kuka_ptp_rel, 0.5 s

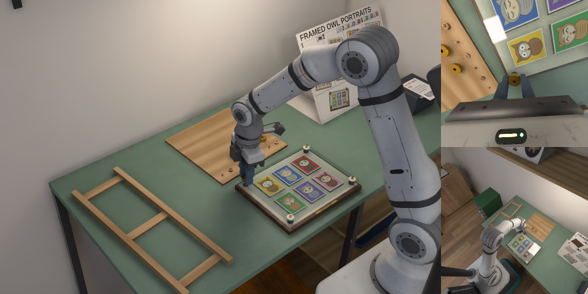R joints -14 25 114 0 42 117, 522 113 52, 0 0 -100, -98 22 0, 25. Torso joints 508. Base. Camera -319 810 1032, 63 -46 -63, -58 -81 0

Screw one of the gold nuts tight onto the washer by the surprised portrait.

PTP_REL {A1 0.11, A2 0.05, A3 -0.14, A4 0.03, A5 0.15, A6 18.76}
GRIP(39.7)
